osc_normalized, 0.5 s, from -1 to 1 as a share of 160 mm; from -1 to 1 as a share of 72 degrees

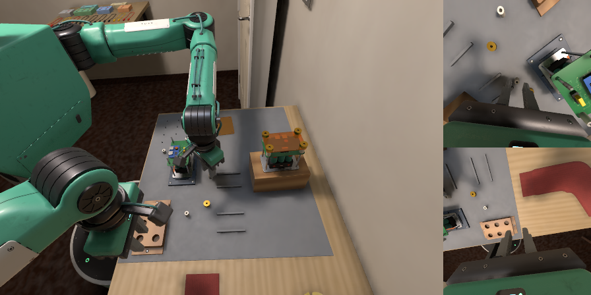R 488 -198 173, 1 0 -100, 25 -97 0, 24. L 539 69 46, -1 0 -100, -83 56 0, 25. Base. Camera 707 -287 592, -21 63 -75, 97 24 -7

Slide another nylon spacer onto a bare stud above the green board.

[-0.002, 0.000, 0.001, 0.000, 0.000, 0.000, 0.56, -0.001, -0.001, -0.036, -0.001, 0.001, -0.005, 0.55, 0.000, 0.000, 0.000]
